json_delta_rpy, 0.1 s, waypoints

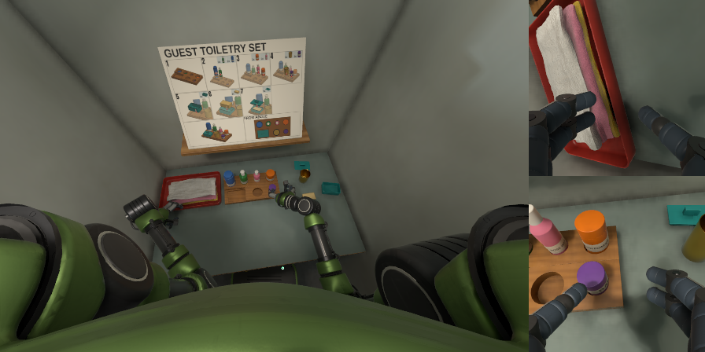R 483 -82 897, 71 9 -70, 13 -99 1, 61, tips 0 -40 145, 12 38 147, -12 38 146. L 361 417 893, 51 -15 -85, -82 23 -53, 43, tips 0 31 146, 12 -29 146, -12 -30 147. Base. Head 0 60. Camera 98 1 1711, 50 0 -87, 0 -100 0

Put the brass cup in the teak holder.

{"right": {"position": {"x": 28.3, "y": -86.3, "z": 6.0}, "rotation": {"roll": -0.3, "pitch": 0.2, "yaw": -1.2}, "grip": 0.57, "thumb": {"thumb_x": 0.0, "thumb_y": -6.3, "thumb_z": 0.0}, "index": {"index_x": 0.0, "index_y": 6.2, "index_z": 0.0}, "middle": {"middle_x": 0.0, "middle_y": 6.6, "middle_z": 0.0}}, "left": {"position": {"x": 0.3, "y": 0.3, "z": 0.6}, "rotation": {"roll": -0.1, "pitch": -0.2, "yaw": 0.5}, "grip": 0.35, "thumb": {"thumb_x": 0.0, "thumb_y": 0.4, "thumb_z": 0.0}, "index": {"index_x": 0.0, "index_y": 0.2, "index_z": -0.1}, "middle": {"middle_x": 0.0, "middle_y": 0.4, "middle_z": -0.1}}, "base": {"forward": 0.4, "left": 0.1, "turn_left": 0.0}, "head": {"pan": 0.1, "tilt": 0.0}}
